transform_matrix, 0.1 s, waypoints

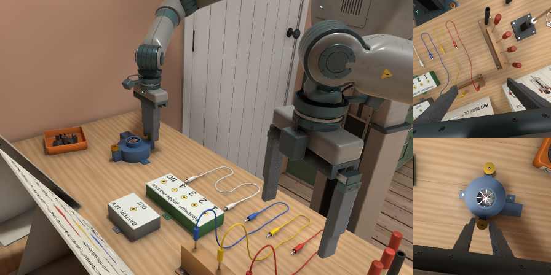R 583 -262 853, 0 0 -100, 24 -97 0, 36. L 579 428 1036, 0 0 -100, 0 100 0, 128. Base. Camera 915 746 1396, -42 -78 -46, -89 45 5
right matrix: 0.972 0.236 0.003 0.583 0.236 -0.972 -0.003 -0.262 0.002 0.004 -1.000 0.853; gripper: 0.036
left matrix: -1.000 0.000 -0.002 0.579 0.000 1.000 -0.001 0.428 0.002 -0.001 -1.000 1.036; gripper: 0.128
base: 0.000 0.000 0.000

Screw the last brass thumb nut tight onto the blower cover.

right matrix: 0.885 0.465 0.003 0.583 0.466 -0.885 -0.002 -0.262 0.002 0.004 -1.000 0.853
left matrix: -1.000 0.000 -0.001 0.579 0.000 1.000 -0.001 0.428 0.001 -0.001 -1.000 1.036
base: 0.000 0.001 0.000
